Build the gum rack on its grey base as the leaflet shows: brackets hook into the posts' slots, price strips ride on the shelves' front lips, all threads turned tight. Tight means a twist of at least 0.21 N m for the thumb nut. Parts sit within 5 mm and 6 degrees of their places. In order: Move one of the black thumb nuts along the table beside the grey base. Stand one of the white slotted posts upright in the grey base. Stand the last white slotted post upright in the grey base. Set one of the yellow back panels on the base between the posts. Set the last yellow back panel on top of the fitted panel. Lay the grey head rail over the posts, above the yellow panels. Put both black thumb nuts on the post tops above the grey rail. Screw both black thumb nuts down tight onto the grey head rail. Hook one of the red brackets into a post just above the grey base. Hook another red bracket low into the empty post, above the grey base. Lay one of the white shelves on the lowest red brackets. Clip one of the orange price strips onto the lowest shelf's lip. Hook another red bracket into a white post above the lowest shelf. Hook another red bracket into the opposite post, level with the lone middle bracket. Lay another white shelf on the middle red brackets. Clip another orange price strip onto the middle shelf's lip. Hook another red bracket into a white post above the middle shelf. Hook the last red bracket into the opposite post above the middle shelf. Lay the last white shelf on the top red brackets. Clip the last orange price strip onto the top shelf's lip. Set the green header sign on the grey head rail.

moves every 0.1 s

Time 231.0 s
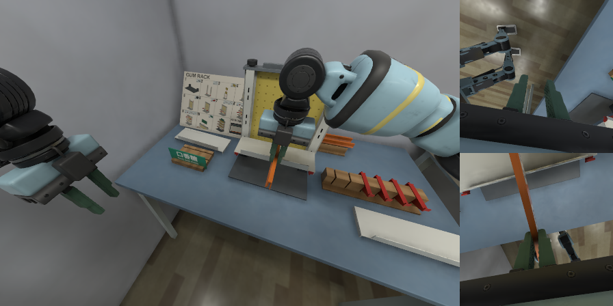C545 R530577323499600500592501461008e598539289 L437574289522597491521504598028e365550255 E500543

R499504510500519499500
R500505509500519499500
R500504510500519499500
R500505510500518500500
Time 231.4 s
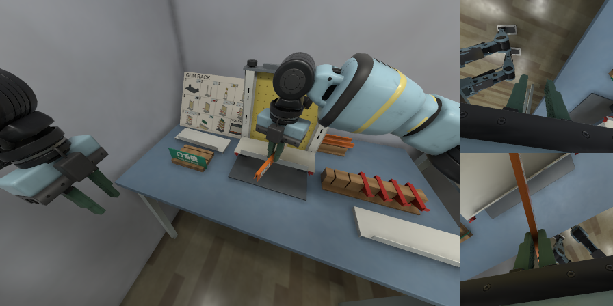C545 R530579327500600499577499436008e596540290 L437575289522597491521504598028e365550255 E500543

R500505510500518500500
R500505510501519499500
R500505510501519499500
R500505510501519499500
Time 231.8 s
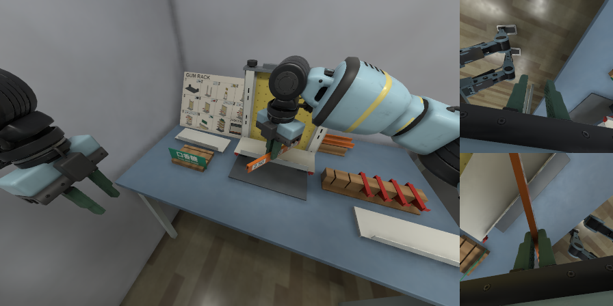C545 R530581331501600499556499417008e594541291 L437575289522597491521504598028e365550255 E500543

R500505509500518499500e495497502
R500505509501518499500
R501504510501519499500
R501505510501519499500
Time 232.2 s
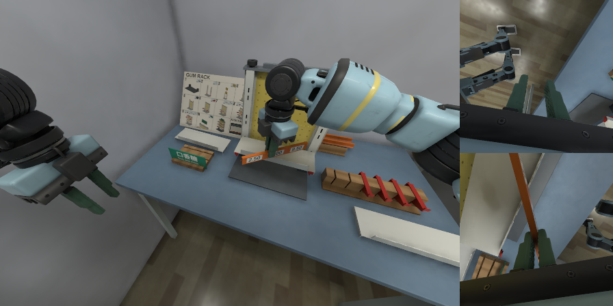C545 R530583336502600500530499405008e592540292 L437574289522597491521504598028e365550255 E500543

R501506510501518499500
R500506509501518500500
R500505509501518500500
R501505509501519499500
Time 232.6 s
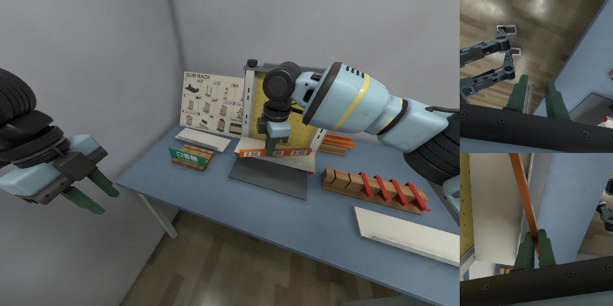C545 R531586340503600500503500400008e589542293 L437574289522597491521504598028e365550255 E500543

R501505510501519499500
R501505510501518499500
R500505509501517499500e495499501
R501505506501514499500
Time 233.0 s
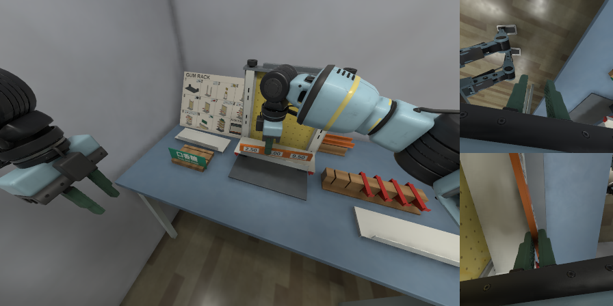C545 R531588344504600500475501403008e586542294 L437574288522597491521504598028e365550255 E500543

R501503504501511499500
R500502503501506500500
R500501501501502500500
hold
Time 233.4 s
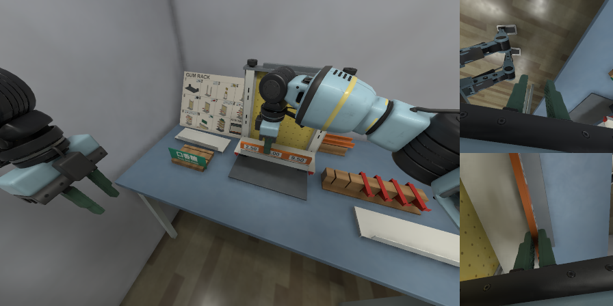C545 R531589345505600501465502406008e586542294 L437574288522597491521504598028e365550255 E500543

R500500500500500500500
hold
hold
R501503500
R501507500499501499500
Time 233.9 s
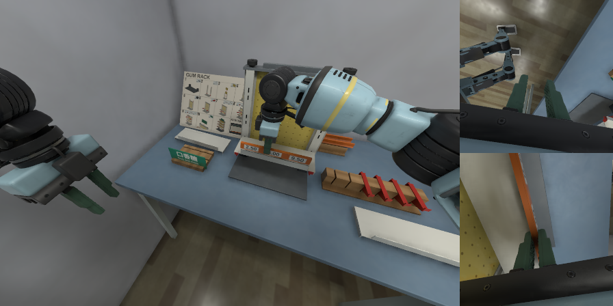C545 R531589345505600501465502406008e586543294 L437574288522597491521504598028e365550255 E500543

R501509500
R500509501
R501508502
R501506502
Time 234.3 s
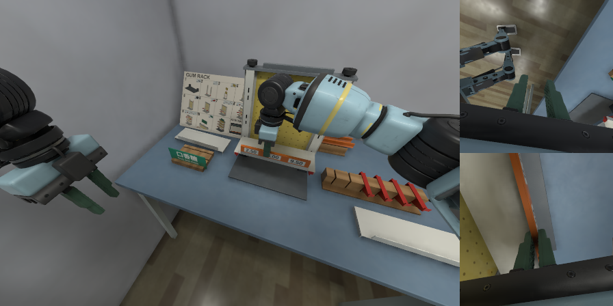C545 R532593346505600500464502407008e585545294 L437574288522597491521504598028e365550255 E500543

R501506502
R501506502
R500507501
R500507500
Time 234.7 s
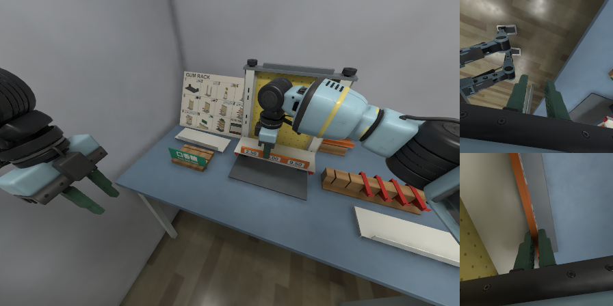C545 R532596346505600500464502407008e585546294 L437574288522597491521504598028e365550255 E500543

R500507500
R500505501
R500503500
hold
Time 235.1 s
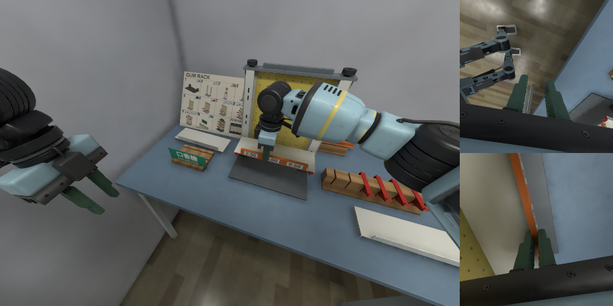C545 R532598346505600500464502407008e585547294 L437574289522597491521504598028e365550256 E500543

hold
R501502500499500500524
hold
R500501500500500499500
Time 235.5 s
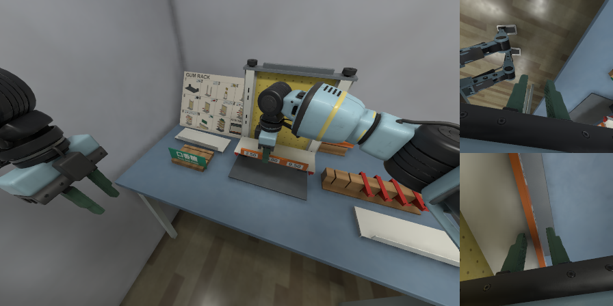C545 R532598346505600499464501407032e585547294 L437574288522597491521504598028e365550255 E500543

hold
R500497500
R499487500
R500475500501499500500
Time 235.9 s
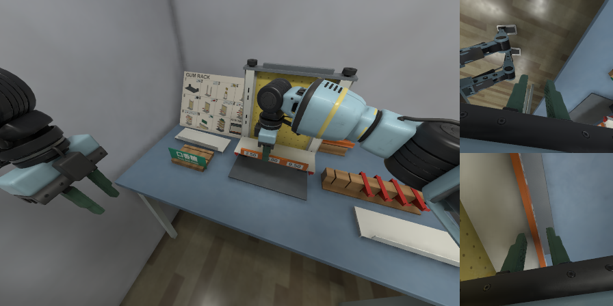C545 R532594346506600500464502407032e585546294 L437574288522597491521504598028e365550255 E500543

R507472499503494499500e509483497
R517477497504489498500e518485494
R527484495505485497500e529490489
R534492494506483496500e533494487
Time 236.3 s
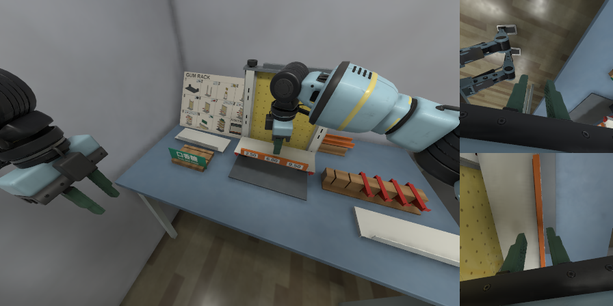C545 R540586345509599509482510402032e592540291 L437574288522597491521504598028e365550255 E500543

R537498493505483496500
R537499493505484496500
R537502493505484495500
R537503494505483494500
